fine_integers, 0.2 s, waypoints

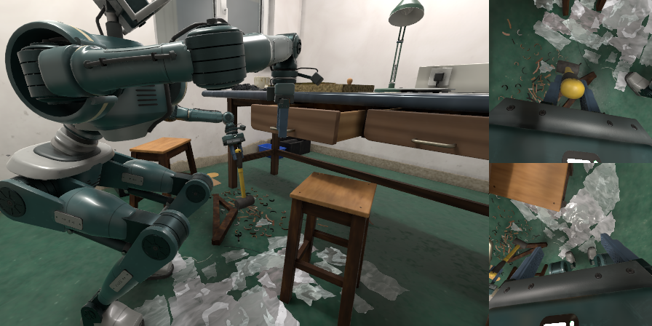R 481 6 662, 0 0 -100, 0 -100 0, 110. L 298 496 431, 29 -29 -91, -76 -65 -4, 33. Camera 439 -648 768, -9 95 -31, 100 10 1
48053,567,66233,31411,-5,-6,11000,29782,49565,43119,26665,-12358,5982,3298

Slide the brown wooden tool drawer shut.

48042,552,66216,31414,-3,-4,11000,29478,47520,41206,26990,-11345,6357,0
